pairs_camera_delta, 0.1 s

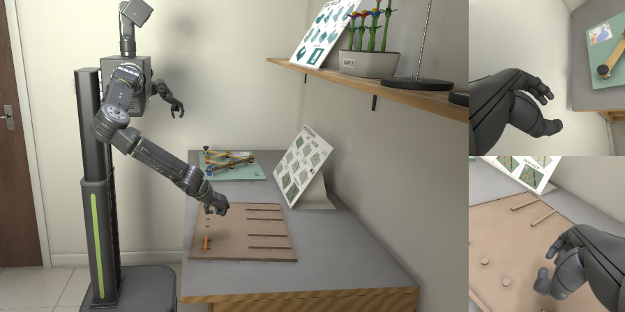R -63 201 1283, -10 81 58, 97 -5 24, 8, tips 14 24 90, 15 53 91, 5 36 62, -8 34 55, -18 33 50. L -328 -230 2125, -2 95 30, -78 17 -60, 32, tips 13 -17 105, 20 -61 106, 5 -61 106, -8 -34 55, -18 -33 50. Base. Camera 657, 3 -95 -30

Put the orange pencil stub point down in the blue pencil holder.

R: position x=-20 y=+27 z=-69 rotation rx=+1.9 ry=+10.2 rz=+3.3 grip=+1 thumb thumb_x=+0 thumb_y=-1 thumb_z=+1 index index_x=-1 index_y=+1 index_z=+1 middle middle_x=+0 middle_y=+0 middle_z=+1 ring ring_x=+0 ring_y=+0 ring_z=+0 little little_x=+0 little_y=+0 little_z=+0 | L: grip=+1 thumb thumb_x=+0 thumb_y=+1 thumb_z=+0 middle middle_x=+0 middle_y=+0 middle_z=+0 ring ring_x=+0 ring_y=+0 ring_z=+0 little little_x=+0 little_y=+0 little_z=+0 | base forward=+0 left=+0 turn_left=+0.0
